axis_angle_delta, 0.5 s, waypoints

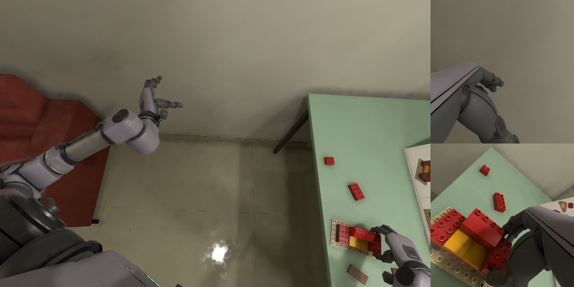R 461 -476 57, 2 -6 -100, 95 31 0, 57, tips 15 11 124, 24 83 125, 5 83 125, -12 43 56, -28 40 51. L 463 400 246, 83 -5 -56, -23 -94 -25, 96, tips 15 12 123, 26 -106 124, 5 -106 125, -16 -106 122, -40 -102 103. Base. Camera 206 31 832, 30 20 -93, 56 -83 0

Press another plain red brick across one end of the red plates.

right position: 0.0 0.0 -0.1; gripper: 4.3; thumb: 0.6 4.3 -1.3; index: -0.2 -2.3 -0.3; middle: 0.0 -2.1 -0.5; ring: 0.0 -0.1 0.0; little: 0.0 0.0 0.0
left position: 0.0 0.0 0.0; rotation: -0.57 -0.82 -0.07 0.1; thumb: 0.0 0.0 0.0; index: 0.0 0.0 0.0; middle: 0.0 0.0 0.0; little: 0.0 0.0 0.0
base: 0.0 0.0 0.0
